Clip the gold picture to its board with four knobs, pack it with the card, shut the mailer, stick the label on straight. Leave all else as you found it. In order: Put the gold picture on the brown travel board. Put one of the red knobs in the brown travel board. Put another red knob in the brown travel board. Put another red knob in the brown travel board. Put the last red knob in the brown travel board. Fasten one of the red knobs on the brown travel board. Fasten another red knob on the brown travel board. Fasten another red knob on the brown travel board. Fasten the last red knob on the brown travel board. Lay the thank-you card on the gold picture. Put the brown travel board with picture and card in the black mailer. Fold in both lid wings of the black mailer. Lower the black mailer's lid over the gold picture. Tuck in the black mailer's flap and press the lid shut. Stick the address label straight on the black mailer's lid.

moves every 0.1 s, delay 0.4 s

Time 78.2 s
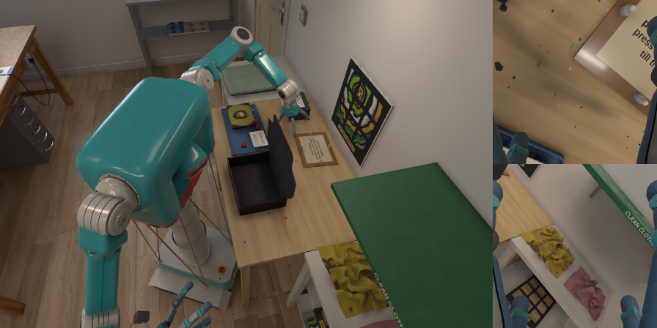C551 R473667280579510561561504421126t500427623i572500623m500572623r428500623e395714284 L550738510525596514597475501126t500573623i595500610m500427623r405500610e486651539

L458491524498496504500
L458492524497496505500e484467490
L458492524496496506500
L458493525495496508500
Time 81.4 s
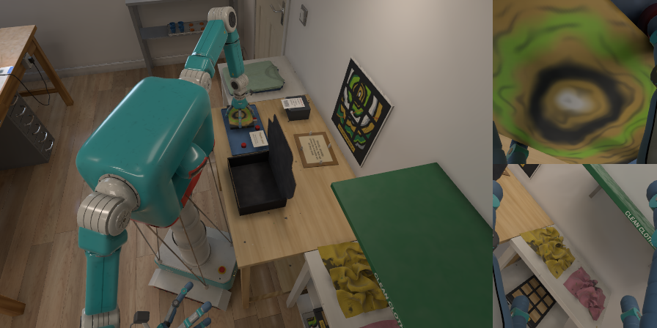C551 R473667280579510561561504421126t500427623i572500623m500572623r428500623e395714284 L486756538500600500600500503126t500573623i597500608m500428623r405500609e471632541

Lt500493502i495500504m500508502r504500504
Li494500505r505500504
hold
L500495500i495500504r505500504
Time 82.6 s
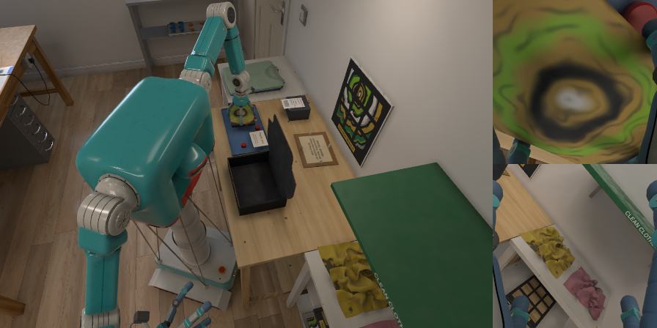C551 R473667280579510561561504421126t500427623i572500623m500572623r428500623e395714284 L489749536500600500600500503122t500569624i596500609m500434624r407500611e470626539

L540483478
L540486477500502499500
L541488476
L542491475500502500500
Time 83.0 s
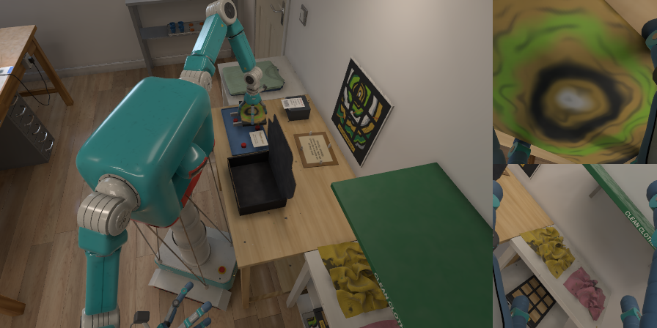C551 R473667280579510561561504421126t500427623i572500623m500572623r428500623e395714284 L505741527500600500600500500121t500569624i596500609m500434624r407500611e471625538

L542494475500502500500
L541498474500502499500
L540502474501502499500
L540506474e532537486
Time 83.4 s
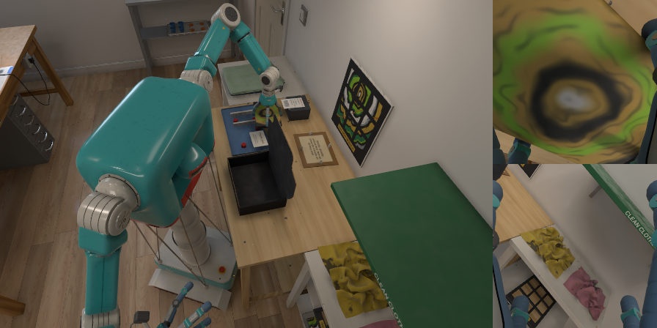C551 R473667280579510561561504421126t500427623i572500623m500572623r428500623e395714284 L523735517500600500600500498121t500569624i596500609m500434624r407500611e475633540

L540510475500501500500e533533481
L540513476500502500500
L539516477
L538517477500501499500
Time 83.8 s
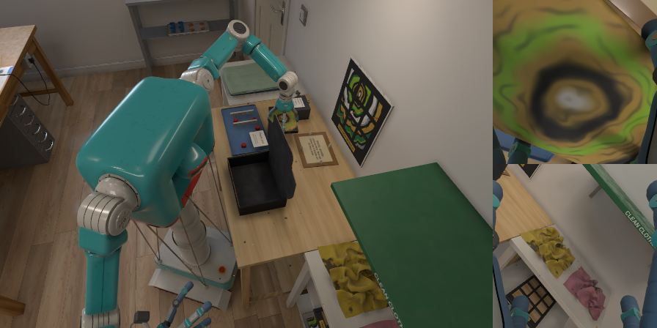C551 R473667280579510561561504421126t500427623i572500623m500572623r428500623e395714284 L541734506500600500600500495121t500569624i596500609m500434624r407500611e486650539

L539518478
L539518480500501499500
L538518481
L526511488
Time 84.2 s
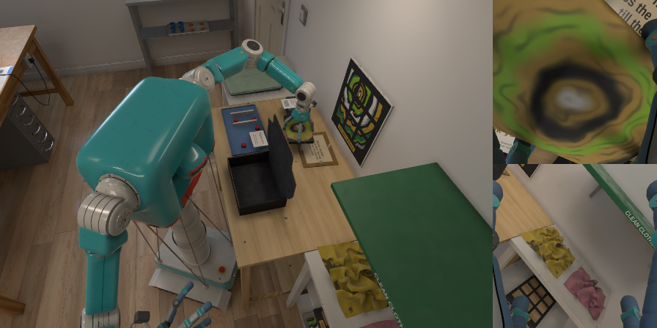C551 R473667280579510561561504421126t500427623i572500623m500572623r428500623e395714284 L559741495499600500600501493121t500569624i596500609m500434624r407500611e500664529

L509503496
hold
hold
hold
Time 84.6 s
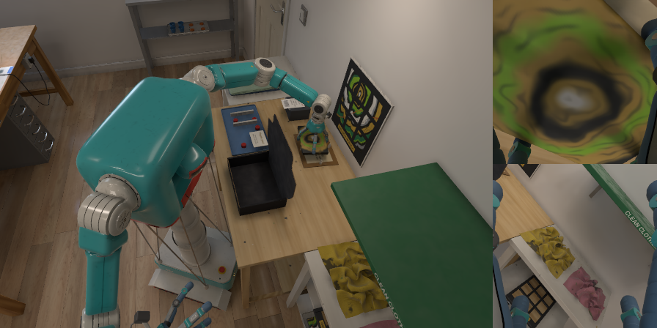C551 R473667280579510561561504421126t500427623i572500623m500572623r428500623e395714284 L578750485499600500600501491121t500569624i596500609m500434624r407500611e514676509

hold
L502503500500496500500
L503508501500493500500
L503511500500495500500
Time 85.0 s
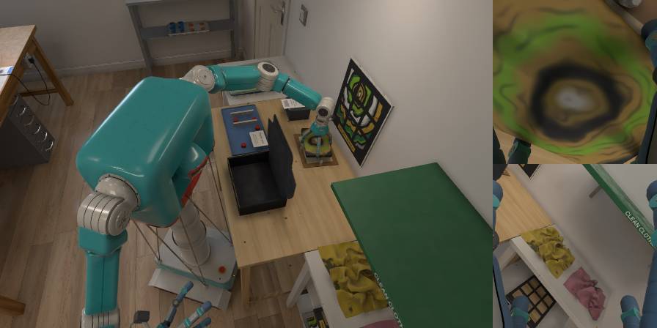C551 R473667280579510561561504421126t500427623i572500623m500572623r428500623e395714284 L579751485500600500600500492121t500569624i596500609m500434624r407500611e514676509

L502510500500498500500
L503505497
L506501495
L505499495
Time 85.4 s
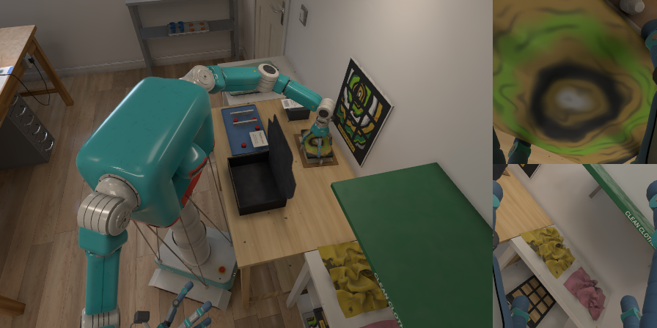C551 R473667280579510561561504421126t500427623i572500623m500572623r428500623e395714284 L580753485500600500600500497121t500569624i596500609m500434624r407500611e515677507

L501498498
L497499502
L496500504
L497503502
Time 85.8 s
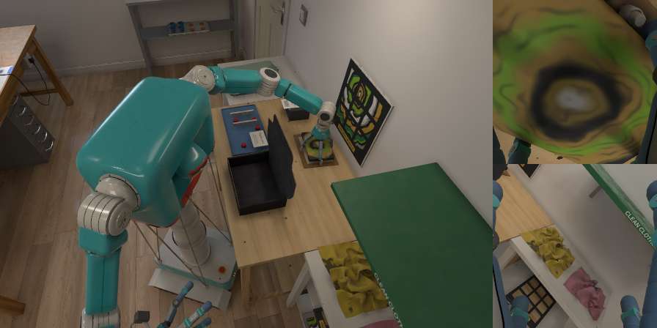C551 R473667280579510561561504421126t500427623i572500623m500572623r428500623e395714284 L582756484500600500600500499121t500569624i596500609m500434624r407500611e516680503

L499506501
L499508501
L499510501
L500505500500499500500
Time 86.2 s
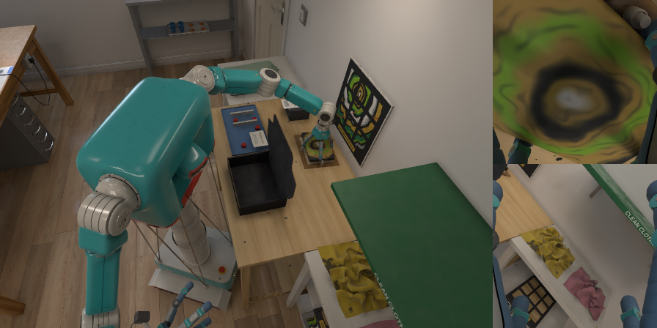C551 R473667280579510561561504421126t500427623i572500623m500572623r428500623e395714284 L582757484500600500600500499121t500569624i596500609m500435624r407500611e516680503

Lt500496501m500507501
hold
hold
L494500500
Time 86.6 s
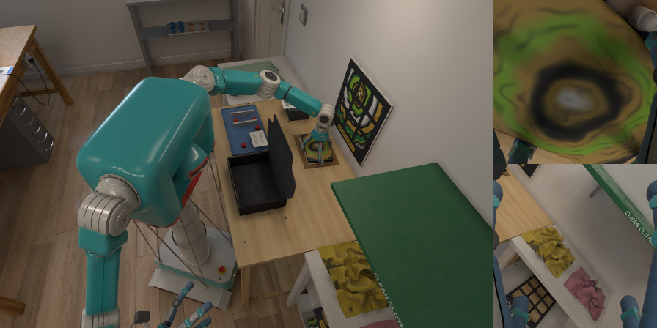C551 R473667280579510561561504421126t500427623i572500623m500572623r428500623e395714284 L582760484500600500600500499121t500569624i596500609m500434624r407500611e516682502

L488500499
L485501500
L485501500
L485501500
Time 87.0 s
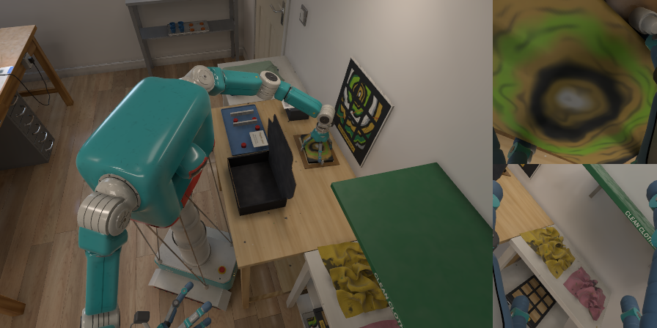C551 R473667280579510561561504421126t500427623i572500623m500572623r428500623e395714284 L582760484499600500600501499121t500569624i596500609m500435624r407500611e516682501

L485501500
L490500500
hold
hold
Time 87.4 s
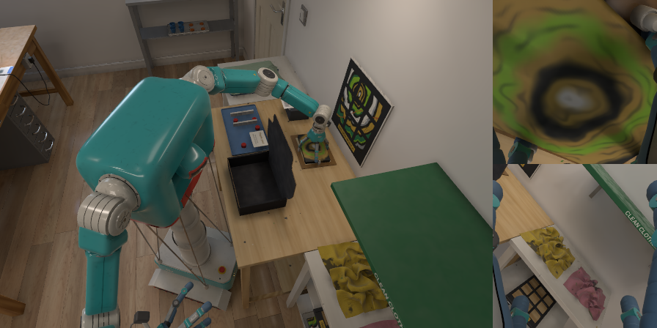C551 R473667280579510561561504421126t500427623i572500623m500572623r428500623e395714284 L577760484500600500600500499119t500569624i596500609m500436624r407500611e514681507

hold
L498501501i496500503m500503501r501500501
Lt500499500i499500501m500501500
Lt500501500i500500501m500499500r500500501
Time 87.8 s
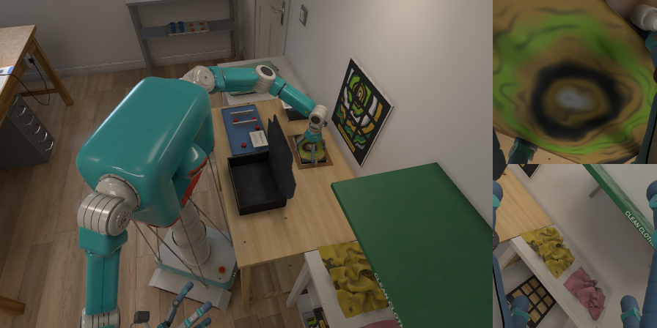C551 R473667280579510561561504421126t500427623i572500623m500572623r428500623e396714284 L573760484499600500600501499119t500569624i596500609m500436624r407500611e512681510

Lt500502500m500498500
Lt500503500i499500501m500496500
Li498500501m500495500
Lt500502500i501500499
Li500500499m500497500
L499499500i499500501m500497500
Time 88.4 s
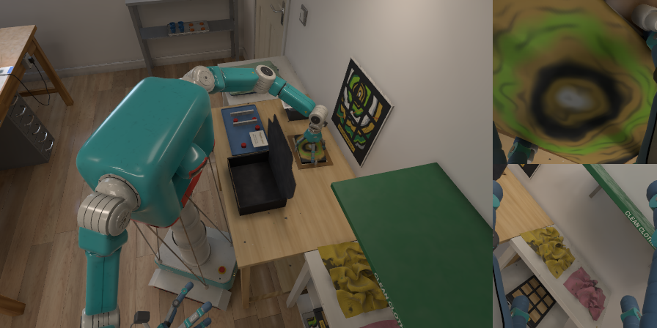C551 R473667280579510561561504421126t500427623i572500623m500572623r428500623e395714284 L573761484499600500600501499122t500571624i596500609m500435624r406500611e512681510

L499495500
L499490500
L500481500i502500498m500501500
L500475500i502500498m500501500r499500499
L500469501m500499500r497500498
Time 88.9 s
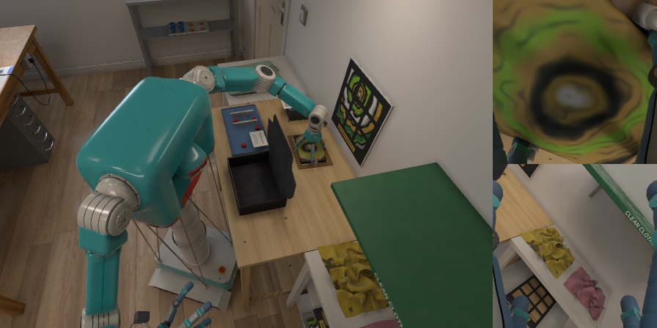C551 R473667280579510561561504421126t500427623i572500623m500572623r428500623e395714284 L573760484500600500600500499126t500573623i595500610m500430624r407500611e512681510

L499467501i502500498r496500497
L499477500i503500497
hold
Lr498500498
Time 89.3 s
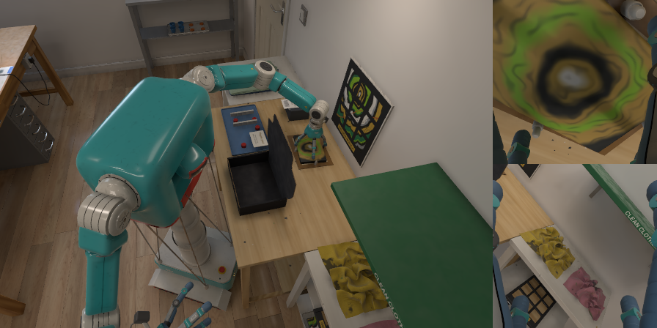C551 R473667280579510561561504421126t500427623i572500623m500572623r428500623e395714284 L573752484500600500600500499126t500573624i594500610m500430624r408500613e511677513

hold
L499499497500500499500m500500499
L498502482501500495500
L497505467502500491500
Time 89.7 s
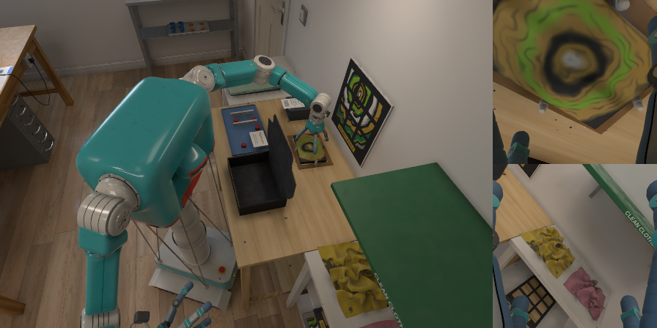C551 R473667280579510561561504421126t500427623i572500623m500572623r428500623e395714284 L573745484500600500600500499126t500573624i594500610m500428624r406500610e511672515

L496506461502500489500m500499500
L497507463501500489500
L498510471501500491500
L498514480501500493500
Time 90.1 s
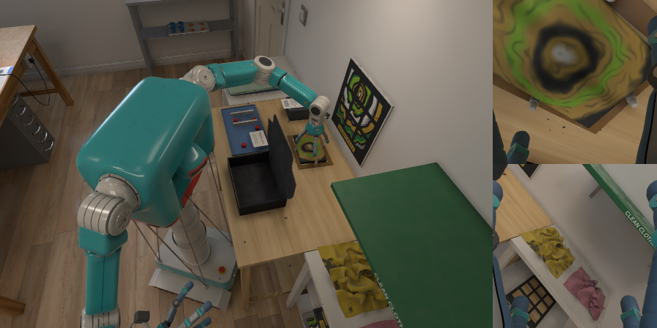C551 R473667280579510561561504421126t500427623i572500623m500572623r428500623e395714284 L573746478505600501600495499126t500573624i594500610m500428623r406500610e511673515

L499516489500500495500
L500516496500500497500
L502511500
L504504501500500499500
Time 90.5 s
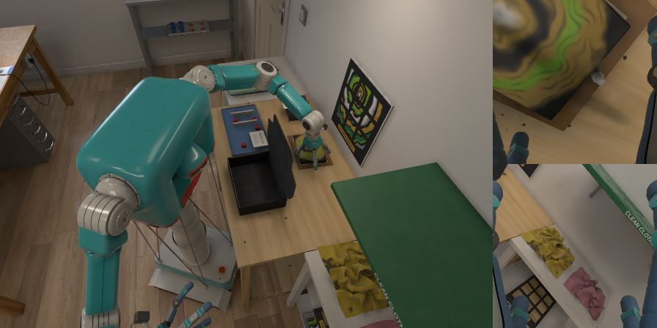C551 R473667280579510561561504421126t500427623i572500623m500572623r428500623e395714284 L572750464520598504598481499126t500573624i594500610m500427623r406500610e513677511

L504500501
L504499501
L505499501
L505499501
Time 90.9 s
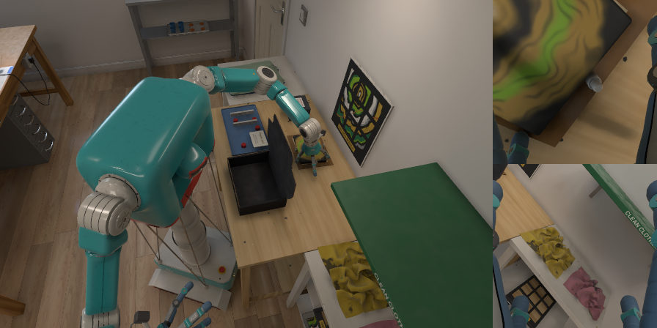C551 R473667280579510561561504421126t500427623i572500623m500572623r428500623e395714284 L573756462523597504597477499126t500573624i594500610m500427623r406500610e513681509

L503499501
L501498501m500502501
L498491502m500503501
L496483503
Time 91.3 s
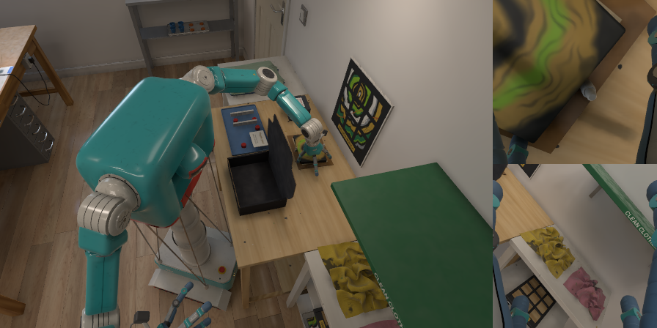C551 R473667280579510561561504421126t500427623i572500623m500572623r428500623e395714284 L575757462524597504597477499126t500573624i595500610m500426623r405500610e513681508

L496478508m500501500
L496477514m500499500r498500498
L498475521
L499476523
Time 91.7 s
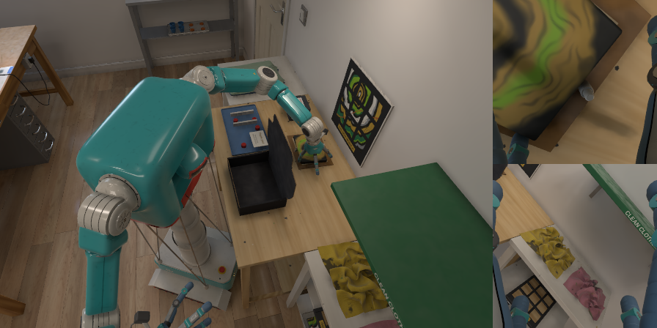C551 R473667280579510561561504421126t500427623i572500623m500572623r428500623e395714284 L575754463524597504597476499126t500573624i595500610m500428623r405500610e513680508

L499485515
L499494505
hold
hold
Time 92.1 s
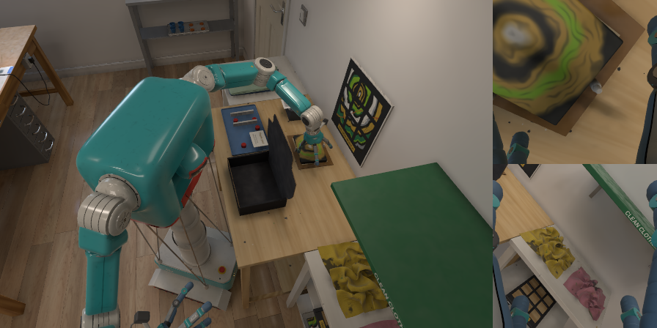C551 R473667280579510561561504421126t500427623i572500623m500572623r428500623e395714284 L574743471524597504597476499126t500573624i595500610m500427623r405500610e510672516

L497510486
L495522473
L496524475
L499522485
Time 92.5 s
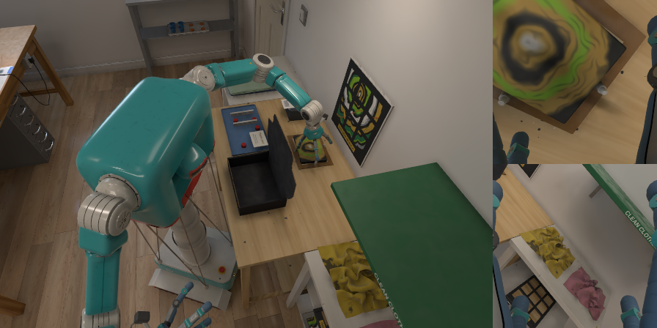C551 R473667280579510561561504421126t500427623i572500623m500572623r428500623e395714284 L574742472524597504597476499126t500573624i595500610m500427623r405500610e510671517

L500519493
L502515497
L505508500
L507502501
